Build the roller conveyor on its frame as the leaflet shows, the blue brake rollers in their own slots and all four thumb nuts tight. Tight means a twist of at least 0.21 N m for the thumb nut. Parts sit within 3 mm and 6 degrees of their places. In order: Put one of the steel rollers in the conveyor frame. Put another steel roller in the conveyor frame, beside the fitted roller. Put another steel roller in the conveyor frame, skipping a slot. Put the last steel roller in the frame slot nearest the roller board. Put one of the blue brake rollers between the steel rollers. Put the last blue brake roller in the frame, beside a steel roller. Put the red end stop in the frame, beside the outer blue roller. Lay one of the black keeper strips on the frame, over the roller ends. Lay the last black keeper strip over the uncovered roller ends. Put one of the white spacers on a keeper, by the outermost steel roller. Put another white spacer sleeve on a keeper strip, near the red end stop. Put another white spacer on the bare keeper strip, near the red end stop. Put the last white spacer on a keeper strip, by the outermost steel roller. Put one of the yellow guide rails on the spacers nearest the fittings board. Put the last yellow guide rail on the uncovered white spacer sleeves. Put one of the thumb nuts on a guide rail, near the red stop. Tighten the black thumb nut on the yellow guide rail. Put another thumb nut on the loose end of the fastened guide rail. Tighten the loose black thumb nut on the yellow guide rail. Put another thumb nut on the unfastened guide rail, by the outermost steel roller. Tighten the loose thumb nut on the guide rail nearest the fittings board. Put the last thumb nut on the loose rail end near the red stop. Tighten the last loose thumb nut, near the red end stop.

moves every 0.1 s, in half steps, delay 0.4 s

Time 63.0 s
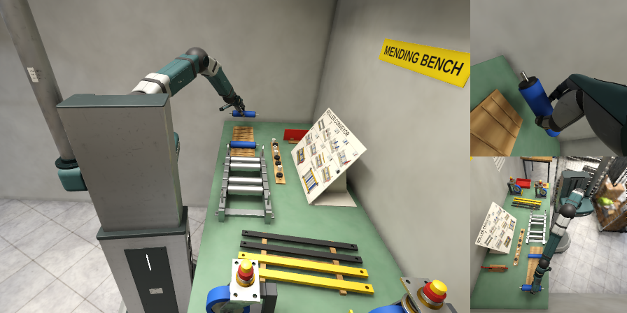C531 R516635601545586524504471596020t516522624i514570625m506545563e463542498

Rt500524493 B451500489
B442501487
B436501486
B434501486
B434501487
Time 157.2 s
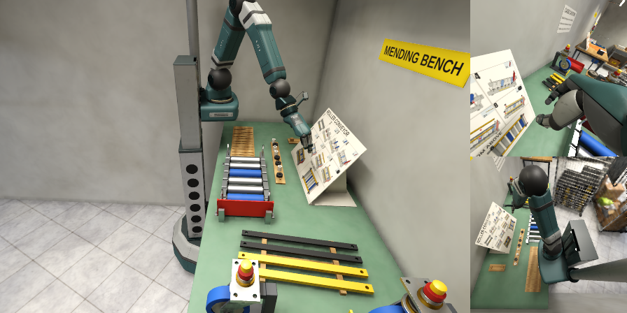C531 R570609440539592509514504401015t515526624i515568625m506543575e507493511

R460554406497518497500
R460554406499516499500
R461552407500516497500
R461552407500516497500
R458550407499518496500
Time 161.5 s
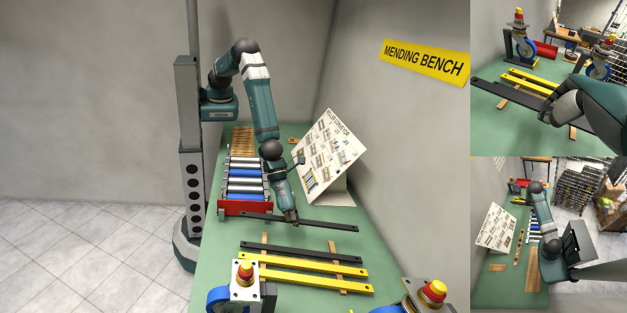C531 R552639384545589495480504402007t515532624i516563625m506544566e510527472

R474422542500500503500
R481442529
R488460520
R494480508
hold
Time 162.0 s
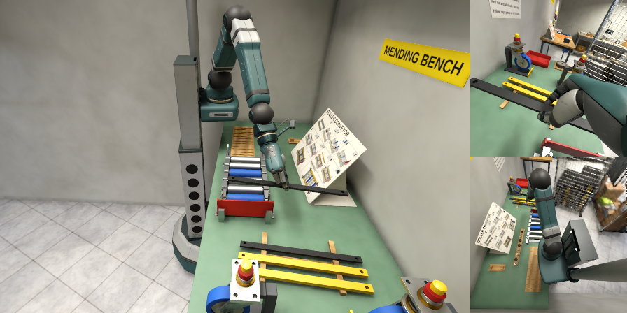C531 R543614397544590493480502402007t515532624i516563625m506545565e502505488

hold
hold
B499500502
B494500509
B487500519
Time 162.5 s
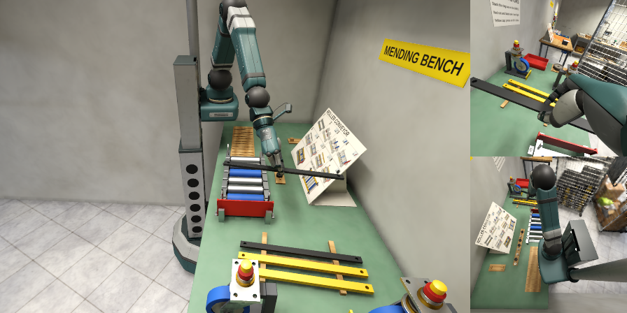C531 R540605401543590493480501402007t515532624i516563625m506545565e499499496

B479499530
R499498501 B472499539
B465499548
B460498555
B455497565
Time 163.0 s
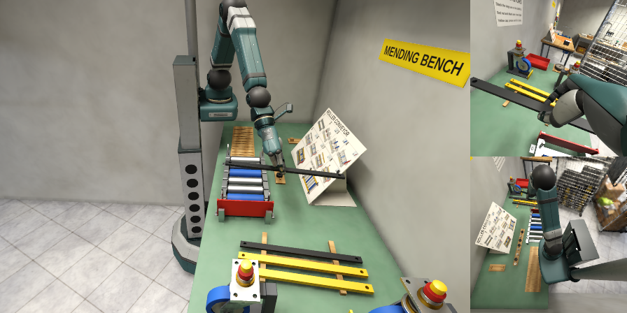C531 R542605403543590494483501401007t515532624i516563625m506545565e498499496

R500500500 B450497571
R501500501 B446496575
B444496580
B443496582
B441496583
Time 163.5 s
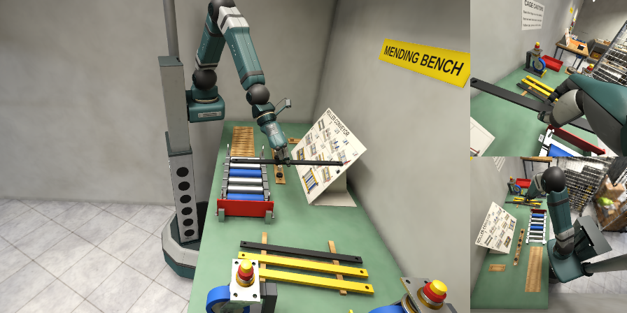C531 R547605415543590502501502400007t515532624i516563625m506545565e487499498

B441495584
R500500500 B442495584
Rt501505499 B444495580
B446496574
B450496569
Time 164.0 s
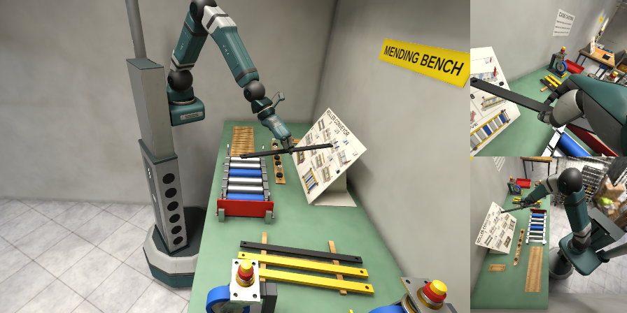C531 R551605433541590513527501404007t515532624i516563625m506545565e470499497

B455497564
R501500501 B460497557
B465498548
R501500499 B471498540
B479499530
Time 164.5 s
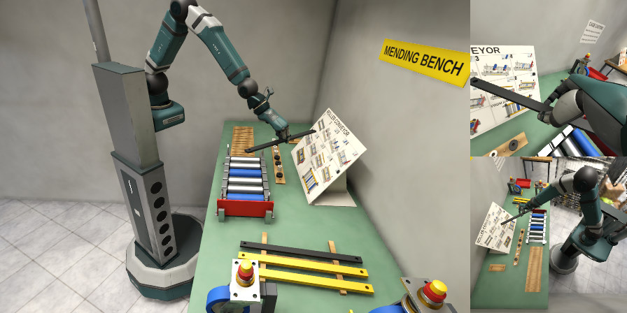C531 R550605455535590525556502417007t515531625i516563625m506545565e454499492

B486499520
R501500501 B493499510
B495499506
B492499508
B484499514
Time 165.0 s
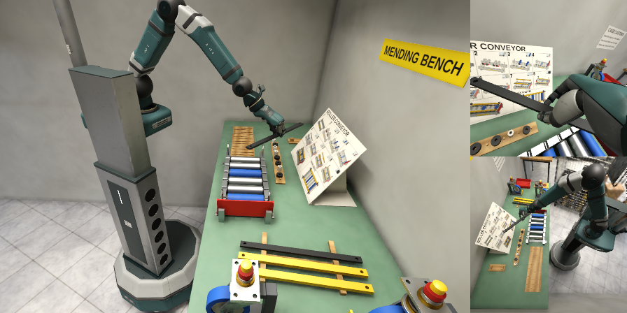C531 R546605466531590531569502428007t515531625i516563625m506545565e446499487

R497498497 B475499519
B467499521
B459498524
R500500500 B453498530
B446498534
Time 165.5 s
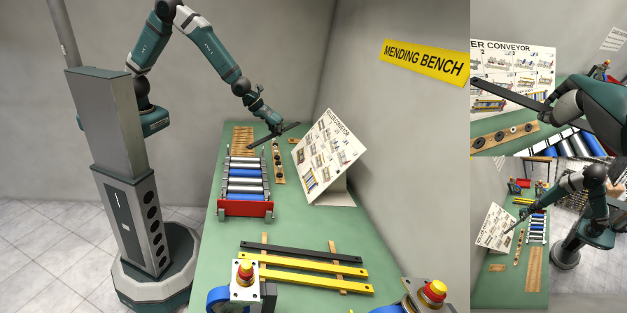C531 R545605468529590532572501430007t515531625i516563625m506545565e443499484

B441498537
B436498542
R500498500 B433497546
B430497549
B427497550
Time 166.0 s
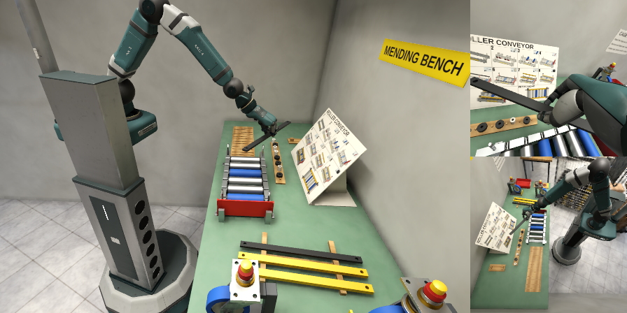C531 R538605466526590535578501438007t515531625i516563625m506545565e434499470

R500500500 B425497551
B425497552
B426497552
B428497551
B430497551
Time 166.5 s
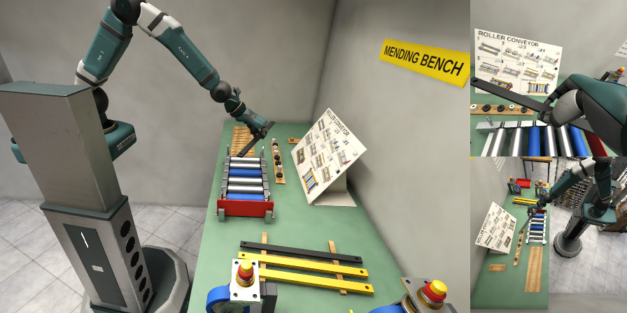C531 R526605459520590539588501452007t515531625i516563625m506545565e423499445

B434497548
B438497545
B443498540
B448498536
B455498532
